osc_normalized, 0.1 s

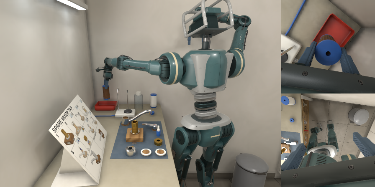R 321 -146 533, 0 0 -100, 0 -100 0, 110. L 590 509 195, -2 21 -98, 100 3 -1, 53. Base. Camera -826 674 570, 91 -30 -30, -32 -95 -2

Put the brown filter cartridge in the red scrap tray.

[0.000, 0.000, 0.000, 0.000, 0.000, 0.000, -1.00, -0.003, -0.002, -0.029, 0.000, 0.000, 0.000, 0.22, 0.000, 0.000, 0.000]
